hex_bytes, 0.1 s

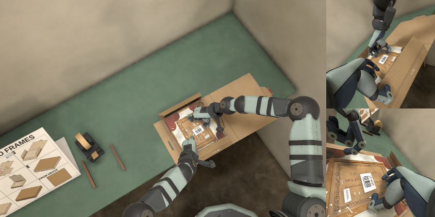R 69 1295 410, -9 97 -24, -93 0 36, 28, tips 13 12 91, 13 68 91, 6 36 62, -8 34 55. L 53 1258 288, 25 97 2, 16 -2 -99, 29, tips 14 -11 91, 13 -68 91, 6 -36 62, -8 -34 55. Base. Camera 2099, -6 93 35, 100 6 0

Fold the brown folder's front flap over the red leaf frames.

7F880580A800800800A1B8008008008008008008008008008008008007D97CF8287A47FE7E8B10800800800807828800800800800800800800800800800
